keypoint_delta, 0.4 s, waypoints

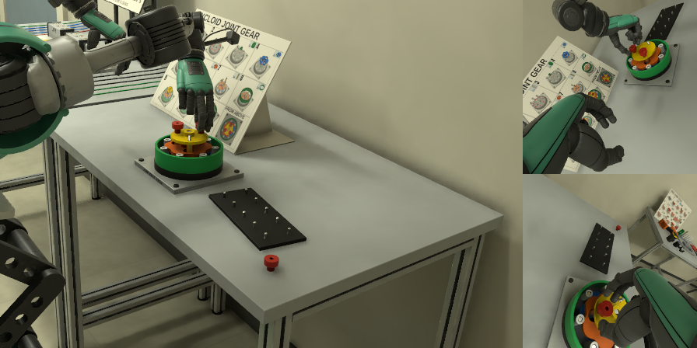R -100 506 1374, 0 100 0, 28 0 -96, 34, tips 12 23 123, 24 73 125, 7 71 124, -10 41 60, -22 40 54. L -339 447 1547, 0 100 0, -100 0 10, 36, tips 15 -21 125, 24 -72 126, 6 -72 125, -10 -40 66, -21 -39 59. Base. Camera 1469, 3 41 91, 100 -7 0

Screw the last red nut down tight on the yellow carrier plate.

R507480483493499502506499497t503498501i500500500m500502501r500499505l501499505 L500500500495500500504500500t500500500i500500500m500500500r500500500l500500500 B500500500
